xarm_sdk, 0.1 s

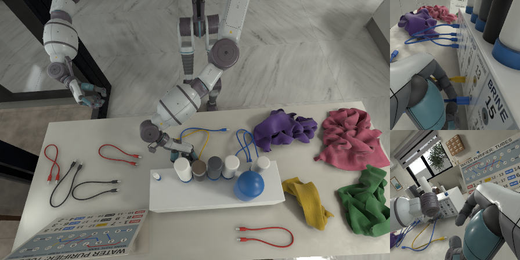R 473 -482 183, 9 90 -43, 99 -1 17, 11, tips 24 36 133, 26 81 135, 9 54 93. L 790 -121 31, 60 12 -79, 20 -98 1, 0, tips 21 -45 133, 27 -70 137, 9 -56 78. Base. Camera 1049 -53 970, -43 -2 -90, 6 100 -5
right.set_servo_cartesian([473.1, -482.0, 182.8, 158.2, -62.4, 108.9])
right.set_gripper_position(79)
right.move_thumb(23.9, 36.0, 133.4)
right.move_index(25.8, 81.1, 135.5)
right.move_middle(8.9, 53.9, 92.6)
left.set_servo_cartesian([790.5, -120.6, 30.7, 179.2, -37.4, 12.3])
left.set_gripper_position(0)
left.move_thumb(21.2, -45.3, 132.5)
left.move_index(27.0, -70.2, 137.0)
left.move_middle(9.0, -56.1, 78.5)
base.move(0.0, 0.0, 0.0)

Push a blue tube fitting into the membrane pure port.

right.set_servo_cartesian([474.4, -481.7, 182.1, 158.3, -62.5, 108.7])
right.move_thumb(23.5, 36.1, 133.4)
right.move_index(25.6, 81.5, 135.2)
right.move_middle(8.9, 54.3, 92.2)
left.set_servo_cartesian([798.7, -118.5, 28.7, 179.2, -37.4, 16.3])
left.move_thumb(28.0, -66.6, 120.4)
left.move_index(32.2, -47.2, 121.3)
left.move_middle(9.1, -56.1, 78.3)
